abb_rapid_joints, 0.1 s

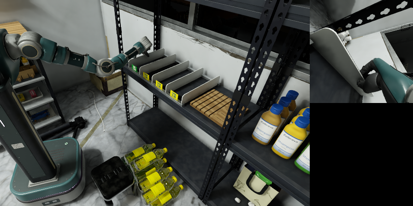R joints 5 57 48 52 71 -63 -95, 400 -786 720, 30 -50 -81, 93 35 13, 0, tips 14 38 124, 25 52 126, 6 54 125, -10 43 56, -22 42 51. Torso joints 499. Base. Camera -889 -469 1360, 74 -22 -64, -27 -96 1
MoveAbsJ [5.3,57.1,47.7,52.0,71.0,-62.8,-95.0], vmax, fine, tool0;
g_MoveTo 0.1;
Set_thumb [14.0,37.8,124.1];
Set_index [24.8,51.7,125.7];
Set_middle [6.2,54.2,124.6];
Set_ring [-9.8,43.0,56.1];
Set_little [-21.9,42.1,50.9];
Set_torso [498.7];
Set_base [0.0,0.0,0.0];

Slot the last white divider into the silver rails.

MoveAbsJ [5.3,57.0,47.7,51.9,71.0,-62.9,-95.0], vmax, fine, tool0;
g_MoveTo 2.5;
Set_thumb [13.9,36.3,124.1];
Set_index [24.4,53.2,125.7];
Set_middle [6.2,56.2,124.6];
Set_ring [-10.0,42.4,55.9];
Set_little [-21.4,41.7,51.2];
Set_base [-0.1,0.1,0.0];
